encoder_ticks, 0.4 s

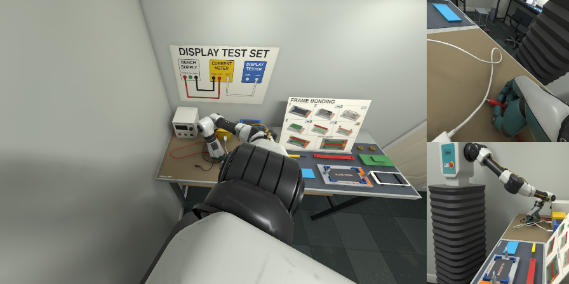R joints -2 53 66 -124 107 26, 205 -510 -3, -9 -26 -96, -76 65 -11, 0, tips 17 36 105, 18 58 107, 7 43 70, -10 40 62, -21 39 56. Torso joints 455. Base. Head -62 51. Camera 26 -74 700, 30 -56 -77, -88 -47 0
2020,2655,2796,634,3267,2347,0,17,36,105,18,58,107,7,43,70,-10,40,62,-21,39,56,455,0,0,2048,1344,2623

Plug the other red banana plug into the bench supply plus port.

2024,2657,2823,636,3275,2352,0,19,42,103,20,53,104,7,43,65,-10,41,57,-21,40,52,455,0,0,2048,1344,2623
